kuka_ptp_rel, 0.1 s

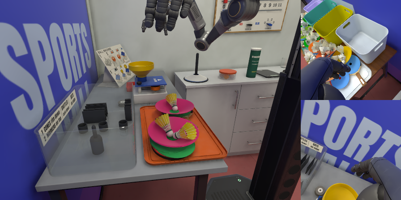R joints 75 61 -40 113 63 -95 22, 457 -365 392, 22 17 -96, 97 -16 19, 96, tips 15 -12 123, 21 106 124, 4 106 125, -13 107 122, -28 104 102. L joints 40 102 -63 79 67 -115 105, 558 255 450, 13 -27 -95, -34 -92 21, 96, tips 15 12 123, 21 -106 124, 4 -106 125, -13 -107 122, -28 -104 102. Torso joints 688. Base. Camera 627 601 435, -12 -91 -40, -99 15 -3

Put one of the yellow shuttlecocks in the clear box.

R: PTP_REL {A1 0.01, A2 0.02, A3 0.02, A4 0.10, A5 0.02, A6 -0.05, A7 0.07}
L: PTP_REL {A1 0.10, A2 -0.01, A3 0.05, A4 0.09, A5 0.03, A6 -0.01, A7 0.00}
SET_base({forward 21.5, left -2.7, turn_left -0.52})
